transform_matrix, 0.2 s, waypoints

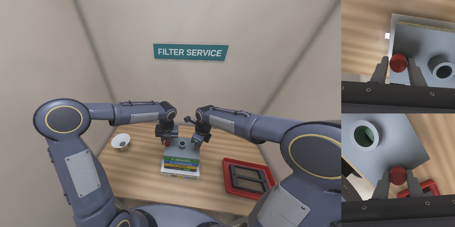R 424 -90 1012, 0 0 -100, 87 -49 0, 30. L 423 76 1012, 0 0 -100, 6 -100 0, 36. Base. Camera 58 11 1539, 75 10 -65, 13 -99 0
right matrix: 0.488 0.873 0.000 0.424 0.873 -0.488 -0.001 -0.090 -0.001 0.000 -1.000 1.012; gripper: 0.030
left matrix: 0.998 0.063 -0.002 0.423 0.063 -0.998 0.001 0.076 -0.002 -0.001 -1.000 1.012; gripper: 0.036
base: 0.000 0.000 0.000

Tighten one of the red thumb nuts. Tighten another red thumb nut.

right matrix: 0.508 0.861 -0.002 0.424 0.861 -0.508 -0.001 -0.089 -0.002 -0.001 -1.000 1.012; gripper: 0.045
left matrix: 0.999 0.046 -0.003 0.423 0.046 -0.999 0.001 0.076 -0.003 -0.001 -1.000 1.011; gripper: 0.045
